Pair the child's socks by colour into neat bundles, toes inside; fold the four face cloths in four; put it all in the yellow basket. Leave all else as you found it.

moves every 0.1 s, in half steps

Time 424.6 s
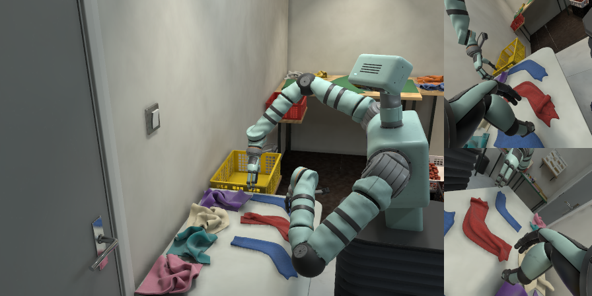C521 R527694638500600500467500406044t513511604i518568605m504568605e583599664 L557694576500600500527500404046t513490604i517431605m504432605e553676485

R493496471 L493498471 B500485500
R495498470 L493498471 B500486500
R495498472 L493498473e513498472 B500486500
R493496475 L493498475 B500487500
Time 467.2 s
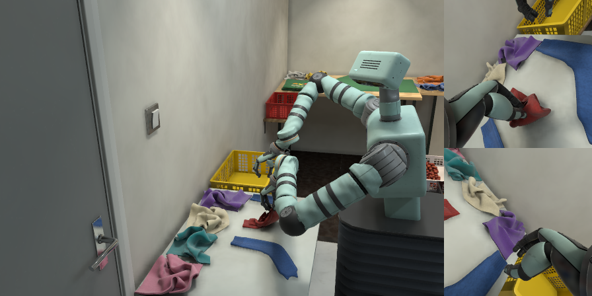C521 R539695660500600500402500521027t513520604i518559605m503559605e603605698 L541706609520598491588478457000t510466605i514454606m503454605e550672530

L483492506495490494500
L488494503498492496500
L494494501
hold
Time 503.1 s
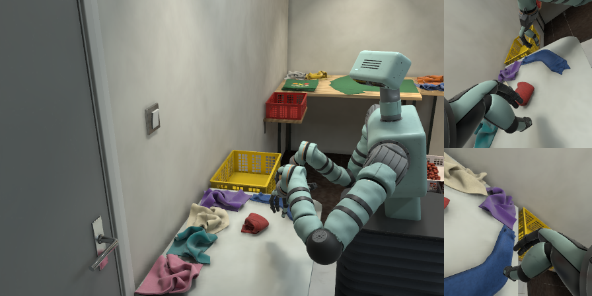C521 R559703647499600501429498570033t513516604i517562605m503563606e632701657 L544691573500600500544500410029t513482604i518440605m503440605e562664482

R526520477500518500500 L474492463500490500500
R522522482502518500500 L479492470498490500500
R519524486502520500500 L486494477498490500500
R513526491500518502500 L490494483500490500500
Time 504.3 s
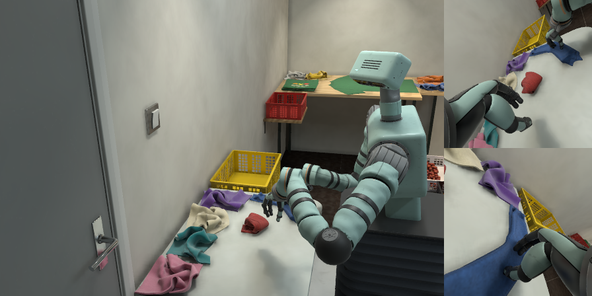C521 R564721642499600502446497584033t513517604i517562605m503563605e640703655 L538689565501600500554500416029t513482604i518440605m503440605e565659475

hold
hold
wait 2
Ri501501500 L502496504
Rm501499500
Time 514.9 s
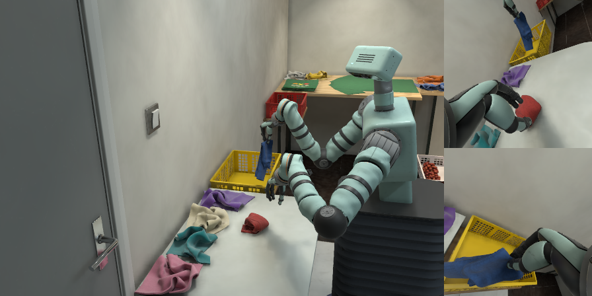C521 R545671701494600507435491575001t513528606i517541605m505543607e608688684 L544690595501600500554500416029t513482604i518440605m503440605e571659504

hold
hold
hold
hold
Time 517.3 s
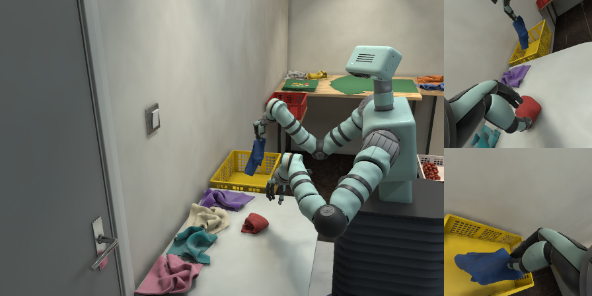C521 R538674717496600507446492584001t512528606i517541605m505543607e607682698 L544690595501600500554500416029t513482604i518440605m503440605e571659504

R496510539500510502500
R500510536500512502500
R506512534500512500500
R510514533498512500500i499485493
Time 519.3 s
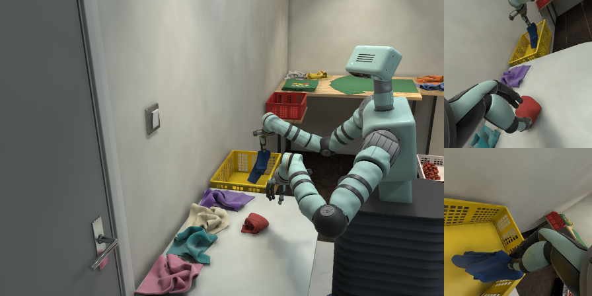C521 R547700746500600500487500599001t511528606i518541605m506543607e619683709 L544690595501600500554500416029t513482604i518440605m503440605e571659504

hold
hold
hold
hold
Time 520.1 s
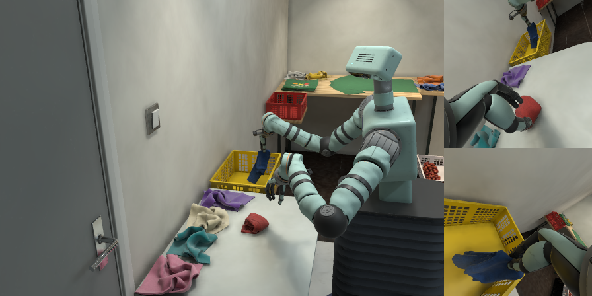C521 R546699746500600500487500599001t511528606i518541605m506543607e619683709 L544690595501600500554500416029t513482604i518440605m503440605e571659504

hold
hold
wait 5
R504502504
R507508507
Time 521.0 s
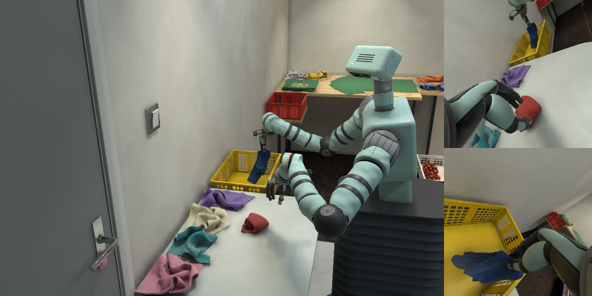C521 R547700746499600500487500599001t511528606i518541605m506543607e619683710 L544690595501600500554500416029t513482604i518440605m503440605e571659504

R509514509e511496513
R509518513e514496517
R512518517
R512518519
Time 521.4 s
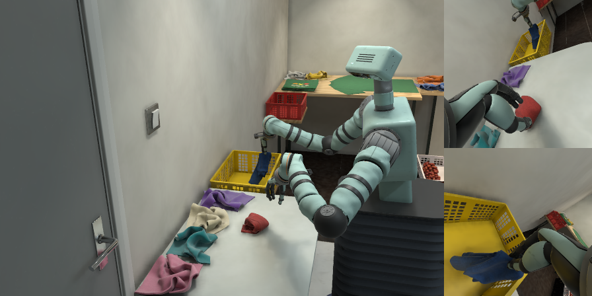C521 R548704749500600500487500599001t511528606i518541605m506543607e622683712 L544690595501600500554500416029t513482604i518440605m503440605e571659504

R512516523502500500500
R513514525504500500500
R513512527506500501500
R513510529506500501500
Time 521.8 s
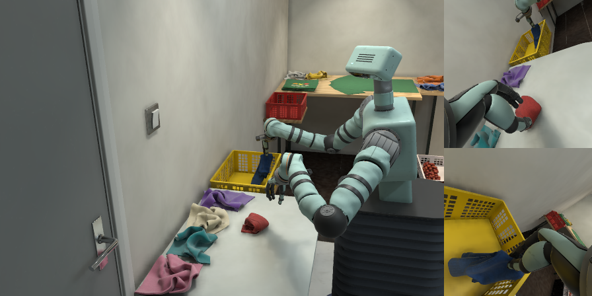C521 R551708755500600503487497599001t511528606i518541605m506543607e626683715 L544689595501600500554500416029t513482604i518440605m503440605e571659504

R513510527506500501500
R513510527508500501500
R511512525508500501500
R509512525506500503500
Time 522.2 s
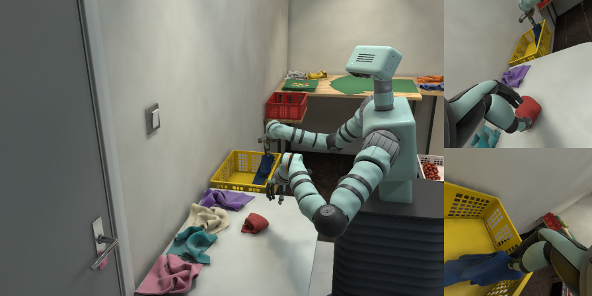C521 R553711761499600509487491599001t511528606i518541605m506543607e629682718 L544689595501600500554500416029t513482604i518440605m503440605e571659504

R505514524506500503500
R503518524508502501500
R501518524508502501500
R496518523506502501500
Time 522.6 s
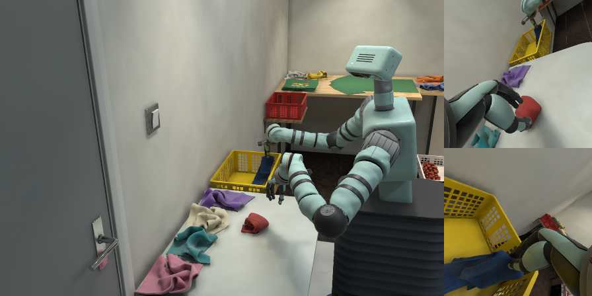C521 R553716767498599514488486598001t511529606i518541605m506543607e630681720 L544689595501600500554500416029t513482604i518440605m503440605e571659504

R496520523506502501500
R496520521508502501500
R496520519508502501500
R496522517506502501500
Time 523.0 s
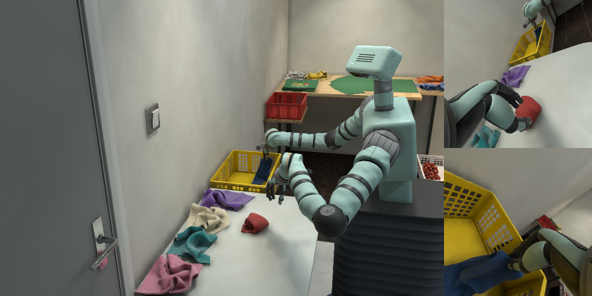C521 R552721772498598519490481598001t511529606i518541605m506543607e628679720 L544689595501600500554500416029t513482604i518440605m503440605e571659504

R496520517506502501500
R497518514506502501500
R497514510504502502500
R499508506504502502500
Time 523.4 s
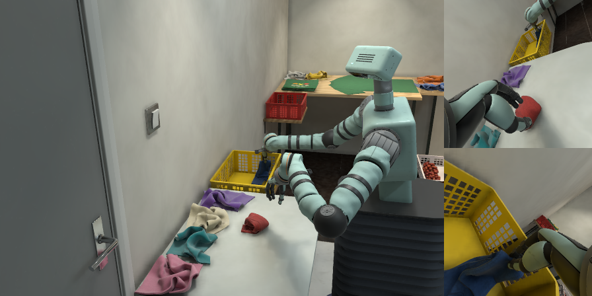C521 R551726776498597523491477597001t511529606i518541605m506543607e625678719 L544689595501600500554500416029t513482604i518440605m503440605e571659504

R500502502
hold
hold
hold
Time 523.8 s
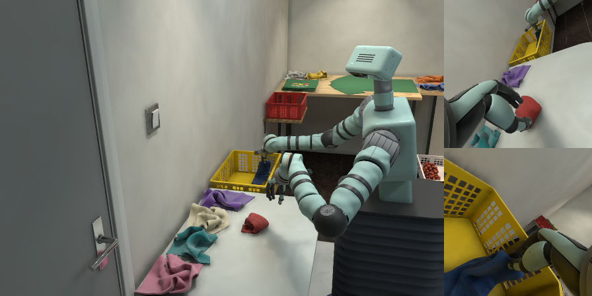C521 R550727776498597524492476597001t511529606i518541605m506543607e624678719 L544689595501600500554500416029t513482604i518440605m503440605e571659504

R501498494500504500500
R497498488500506500500
R494496483502508500500
R492498479502510500500
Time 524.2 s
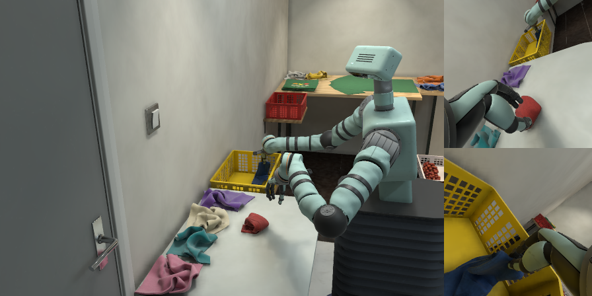C521 R550727774499597525496475597001t511529606i518541605m506544607e622679717 L544689595501600500554500416029t513482604i518440605m503440605e571659504

R491500475502512500500e474496485
R491502475502514500500
R491502475500514500500
R493502475502514500500
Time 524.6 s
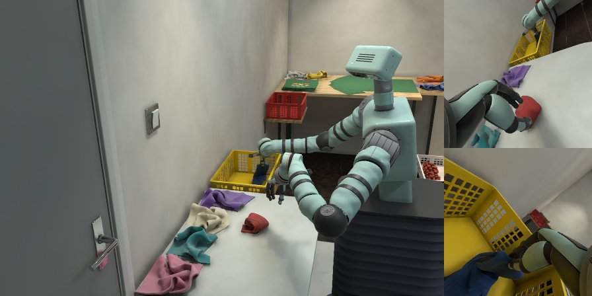C521 R547728769502597525506475597001t511529606i518541605m506544607e617679713 L544690595501600500554500416029t513482604i518440605m503440605e571659504

R491504475504514500500
R491508475502512500500
R491508475504512500500
R492510477504512500500
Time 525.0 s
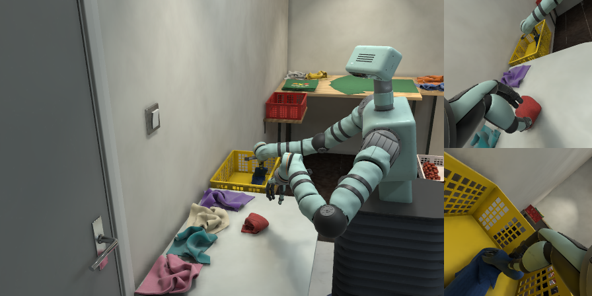C521 R545731763505596528516472595001t511529606i518541605m506544607e610678708 L544690595501600500554500416029t513482604i518440605m503440605e571659504

R492512477504512500500
R493516477504512500500
R494516479502510500500
R494514479502510500500
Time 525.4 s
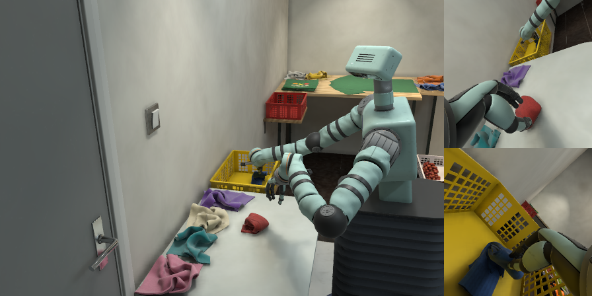C521 R543735759507595530524469592001t510529606i518541605m506544607e601674701 L544690595501600500554500416029t513482604i518440605m503440605e571659504

R496510482504508500500e429438453
R501500492e448450465
Re483480488
R508494499
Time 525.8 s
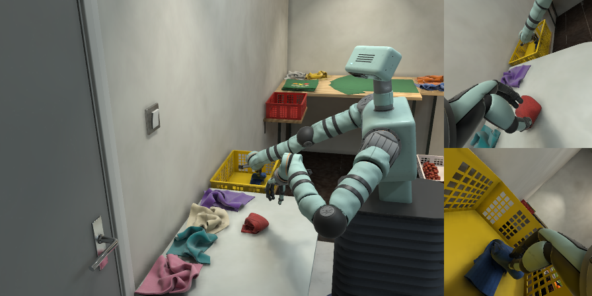C521 R541737757509595531527468591001t510529606i518541605m506544607e591665695 L544690595501600500554500416029t513482604i518440605m503440605e571659504

hold
hold
hold
hold
hold
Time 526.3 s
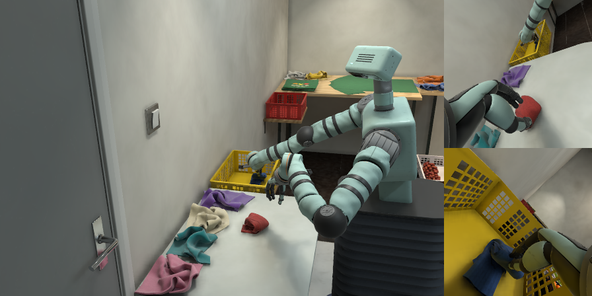C521 R542737757509595531527468591001t510529606i518541605m506544607e591664694 L544690595501600500554500416029t513482604i518440605m503440605e571659504

Re496494496
Re485486490
R504494498e485490490
Re492500497
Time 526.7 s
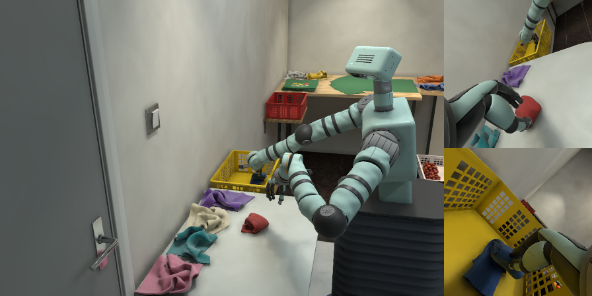C521 R542736757509595531527468591001t510529606i518541605m506544607e588662693 L544690595501600500554500416029t513482604i518440605m503440605e571659504

R504496498e498504502
Re502506504
R506496499e502506504
Re502504504
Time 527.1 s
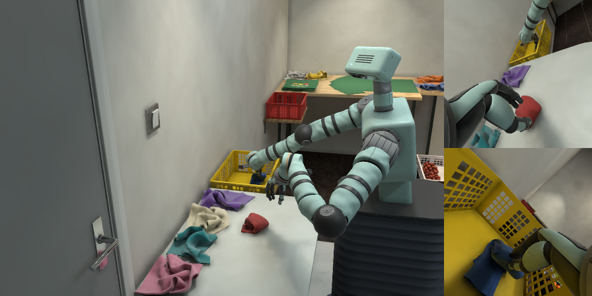C521 R542737757509595531527468591001t510529606i518541605m506544607e588662693 L544689595501600500554500416029t513482604i518440605m503440605e570659504

Re500504502
hold
hold
hold
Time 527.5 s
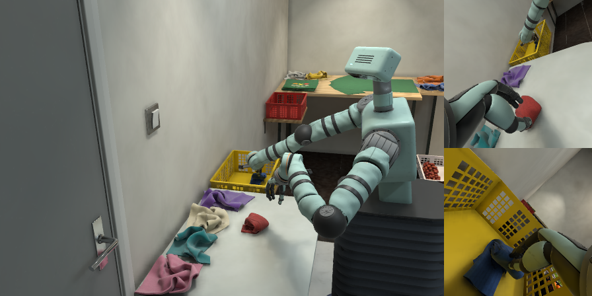C521 R542737757509595531527468591001t510529606i518541605m506544607e588662693 L544690595501600500554500416029t513482604i518440605m503440605e570659504

R504498498496500500500e507508507
R502504498488502501500e516518518
R500512496480500504500e529530531
R498514496473498509500e540536540
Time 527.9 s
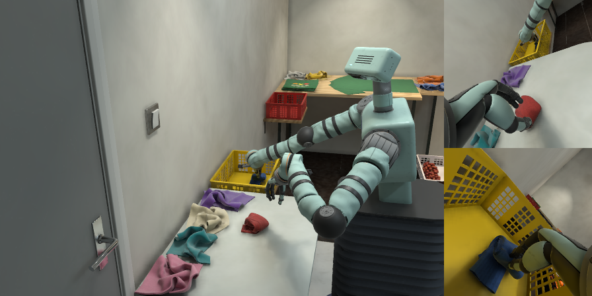C521 R540739756507598520527479594001t510529606i518541605m506544607e591666696 L544690595501600500554500416029t513482604i518440605m503440605e570659504

R499506494469494509500e549538543
R503498492471490509500
R503492494477490508500
R504492496486494503500
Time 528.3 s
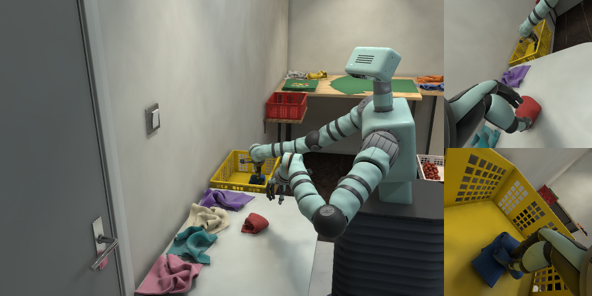C521 R540740754500600501522499598001t510529606i518540605m506544607e602674705 L544689595501600500554500416029t513482604i518440605m503440605e570659504

hold
hold
R504496500500500502500
R504496500
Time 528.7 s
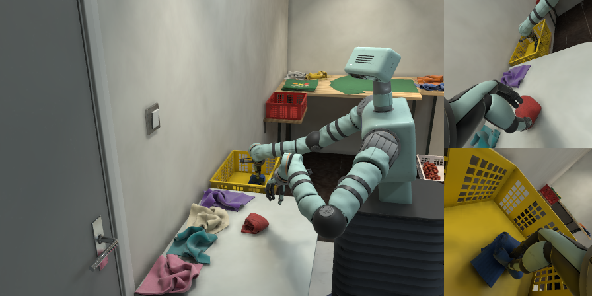C521 R540740754500600500522500598001t510529606i518540605m506544607e603675705 L544690595501600500554500416029t513482604i518440605m503440605e570659504

hold
R502500498
R502502496
R499506492
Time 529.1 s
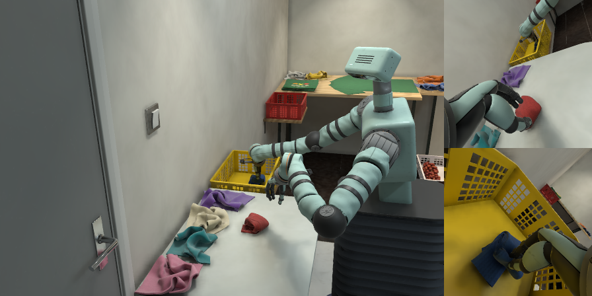C521 R540741753500600500522500598001t510529606i518540605m506544607e603675705 L544690595501600500554500416029t513482604i518440605m503440605e570659504

R499508490
R499508492
R499508492
R501506492
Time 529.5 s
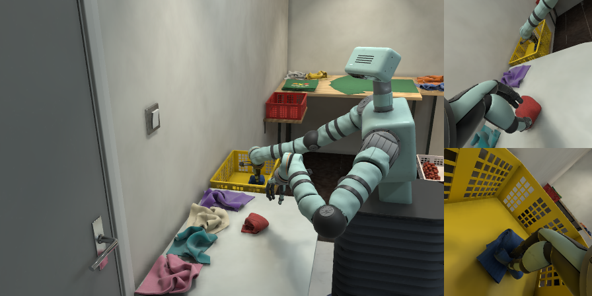C521 R539743751500600500522500598001t510529606i518540605m506544607e600673703 L544690595501600500554500416029t513482604i518440605m503440605e570659504

R501502494
hold
R504498498
hold
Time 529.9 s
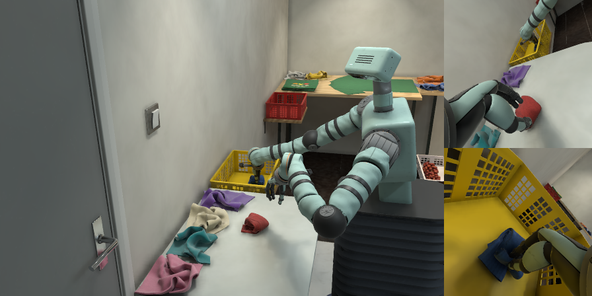C521 R539744751500600500522500598001t510529606i518540605m506544607e599672702 L544690595501600500554500416029t513482604i518440605m503440605e570659504

hold
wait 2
R506496497
hold
hold
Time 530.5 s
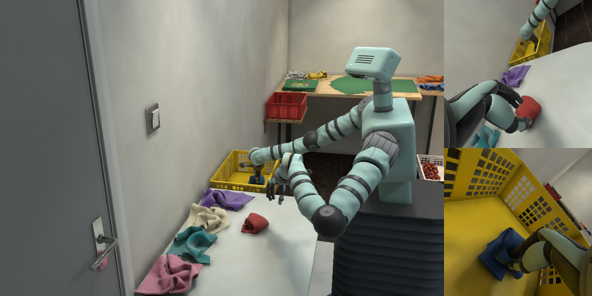C521 R539744751500600500522500598001t510529606i518540605m506544607e599673702 L544690595501600500554500416029t513482604i518440605m503440605e570659504

hold
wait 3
R506488501500498500500
R507482505
R507476507502498500500e512502517
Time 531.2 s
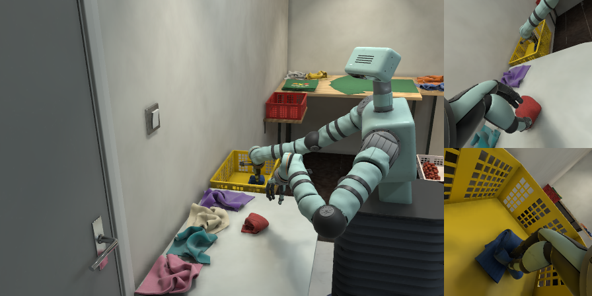C521 R539742752500600501521499598001t510529606i518540605m506544607e601674703 L544690595501600500554500416029t513482604i518440605m503440605e570659504

R507472509504498500500e516504518
R509468513504496500500e516506514
R510468515502496500500e514504515
R508468517502496500500
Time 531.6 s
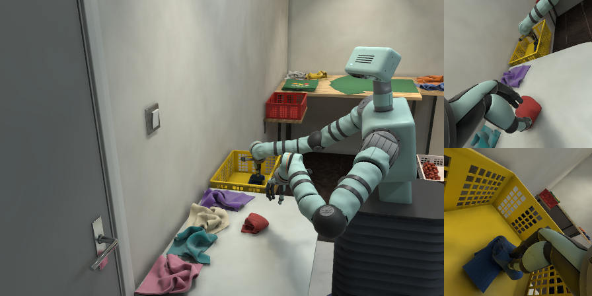C521 R540736755500600503518497598001t510529606i518540605m506544607e606676707 L544689595501600500554500416029t513482604i518440605m503440605e570659504

R510470519504496498500
R510472519504496500500
R510474519504496500500
R510476521504498500500
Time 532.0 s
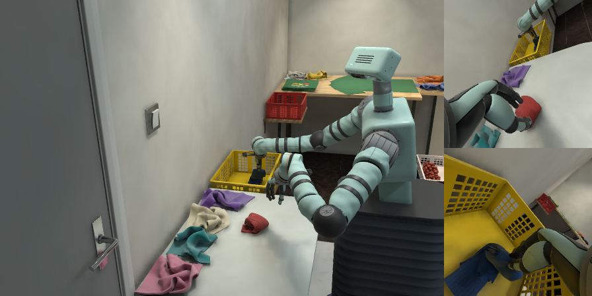C521 R542730759501600506515494599001t510529606i518540605m506544607e609676711 L544690595501600500554500416029t513482604i518440605m503440605e570659504

R510476523504498500500
R511476525506496499500
R511478525506496499500
R513480527504496500500
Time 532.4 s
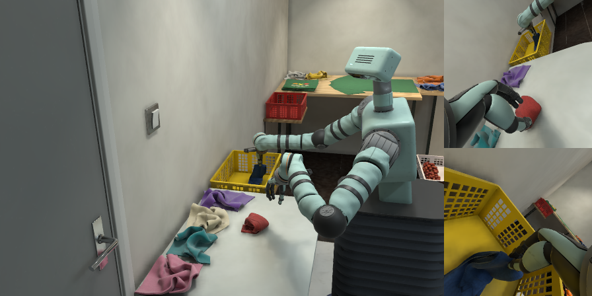C521 R544726765501599510513490599001t511529606i518540605m506544607e612676714 L544690595501600500554500416029t513482604i518440605m503440605e570659504

R513482529504496500500
R513484527504496500500
R511484525504496500500
R508488519504498500500
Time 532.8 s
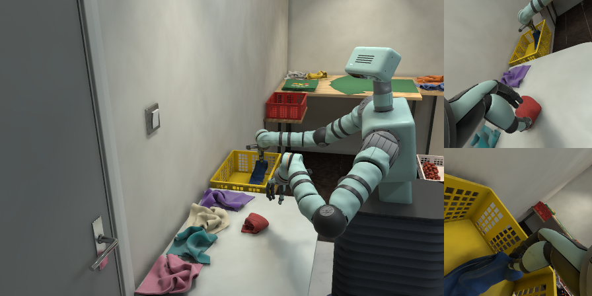C521 R546723772502599513510487599001t511529606i518540605m506544607e614674717 L544689595501600500554500416029t513482604i518440605m503440605e570659504

R508490515
hold
hold
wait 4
R502498500
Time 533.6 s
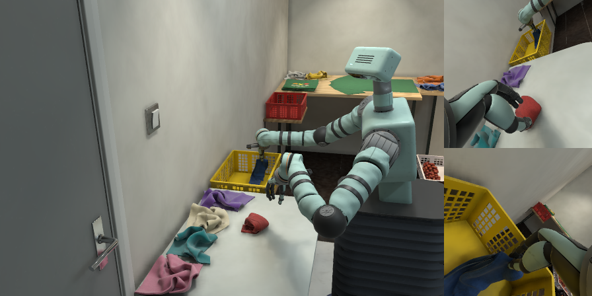C521 R547722773502599514510486599001t511529606i518540605m506544607e614674718 L544689595501600500554500416029t513482604i518440605m503440605e570659504

hold
hold
R502494498 L502496500
L502494500
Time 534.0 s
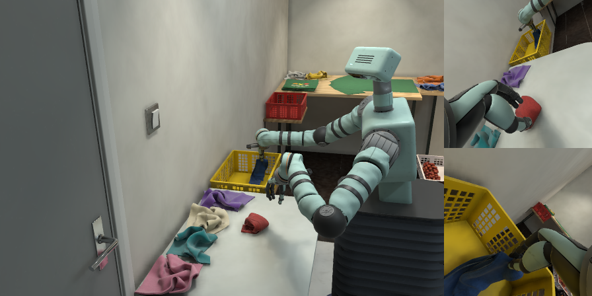C521 R547722773502599514510486599001t511529606i518540605m506544607e614674718 L544689595501600500554500416029t513482604i518440605m503440605e570659504

R502494500e503516508 Le490504501
R502494500e505530514 Le482508500
Re505540514 Le478510498
Re503542512 Le478508498
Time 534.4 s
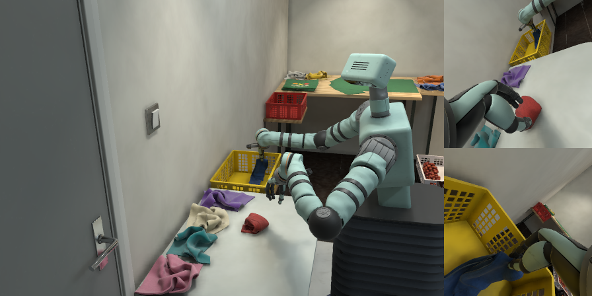C521 R547722773502599514510486599001t511529606i518540605m506544607e616680720 L544689595501600500554500416029t513482604i518440605m503440605e567660504

Re501544510 Le478510498
Re499542508 Le478508500
R502496500e497538506 L504496498e480508500
R502498500e494530505 L502498498e486508499
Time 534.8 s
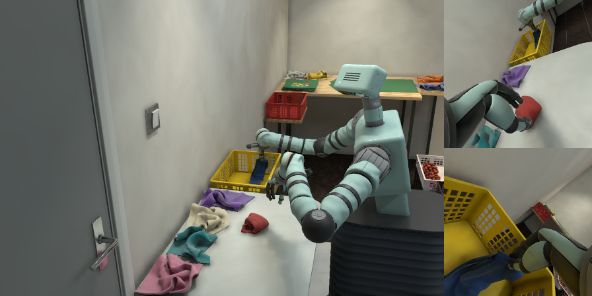C521 R547723773501599514510486599001t511529606i518540605m506544607e616690722 L544689595500600500554500416029t513482604i518440605m503440605e563662504

R502498500e496518502 L502500500e490506501
Re496506500 L502498500
hold
hold
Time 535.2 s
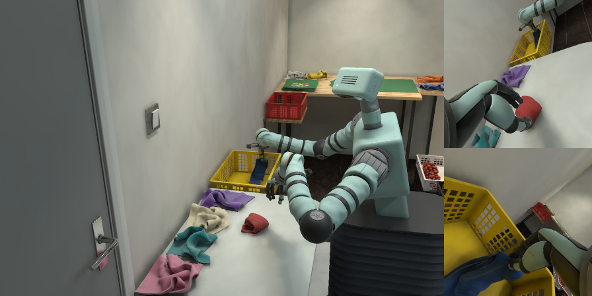C521 R547722773501599514510486599001t511529606i518540605m506544607e616692723 L544689595500600500554500416029t513482604i518440605m503440605e561662503

hold
hold
R499498492
R497498486502502500500
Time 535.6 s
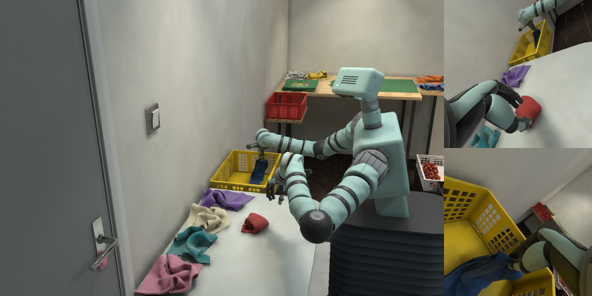C521 R546723772502599514510486599001t511529606i518540605m506544607e615692722 L544689595500600500554500416029t513482604i518440605m503440605e561662503

R494498481504504500500
R493498475504504500500
R491500471502506500500
R489500469502506500500
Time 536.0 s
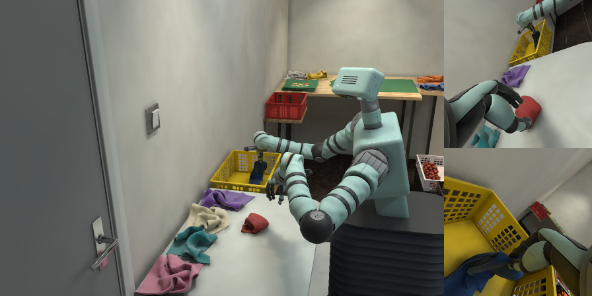C521 R544723767503599516514484598001t511529606i518540605m506544607e613694719 L544689595500600500554500416029t513482604i518440605m503440605e561662503

R489500469504506500500
R491502469506506499500
R493506469506506499500
R493510469506506499500
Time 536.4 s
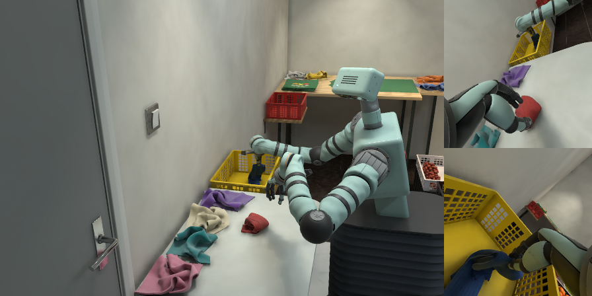C521 R542724760504598520518480596001t510529606i518540605m506544607e609696714 L544690595500600500554500416029t513482604i518440605m503440605e561662503

R491512471506506499500
R491514473506506499500
R491516473506506499500
R493518475506506499500
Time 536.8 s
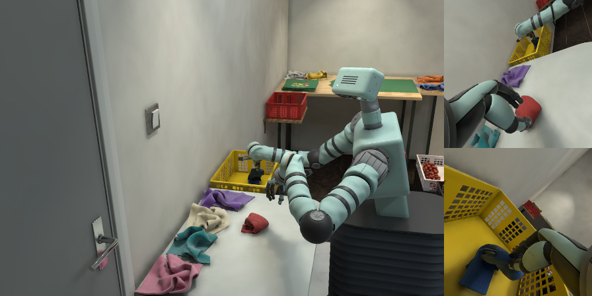C521 R539728754506597524523475594001t510529606i518540605m506544607e606698708 L544690595501600500554500416029t513482604i518440605m503440605e561662503

R493520477506506497500
R494522479506506497500
R494522481506506499500e480492486
R494524483506506499500e480490486
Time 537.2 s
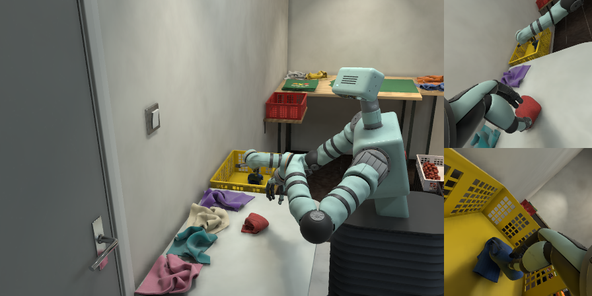C521 R537734750508595529527470592001t510529605i518540605m506544607e602698704 L544690595500600500554500416029t513482604i518440605m503440605e561662503

R499526486506506499500e480492484
R499526486504506500500e482494486
R499524488504504500500e483492488
R499522492504502500500
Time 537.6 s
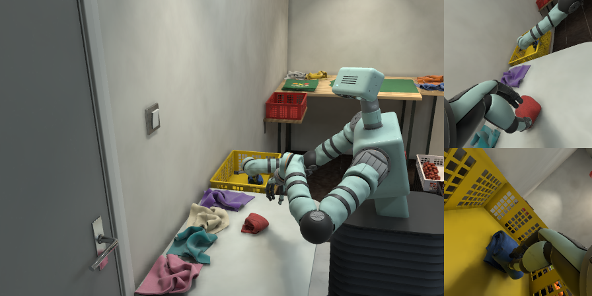C521 R536740747510594532530466589000t510529605i518540605m506544607e599697701 L544690595501600500554500416029t513482604i518440605m503440605e561662503

R502518496502502500500
R502512498
R502504498
R504500498500500500500
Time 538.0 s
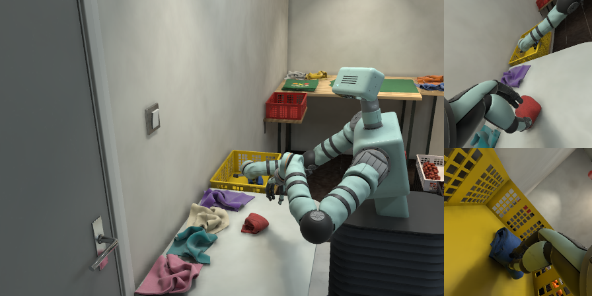C521 R536743747511594532531466589000t510529605i518540605m506544607e598696700 L544690595501600500554500416029t513482604i518440605m503440605e561662503

hold
hold
R504500502
R507504505
R509506507
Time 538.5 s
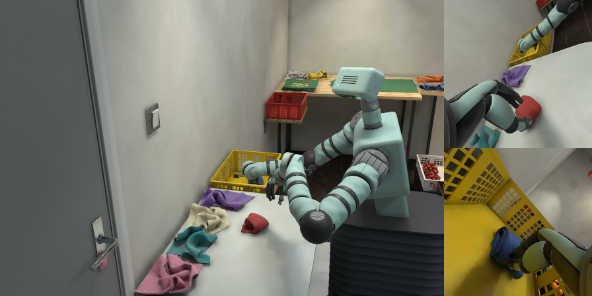C521 R537744747511594532531466589000t510529605i518540605m506544607e598696700 L544690595501600500554500416029t513482604i518440605m503440605e561662503

R511506507
R511504509500502500500
R513500513
R514498515498502500500
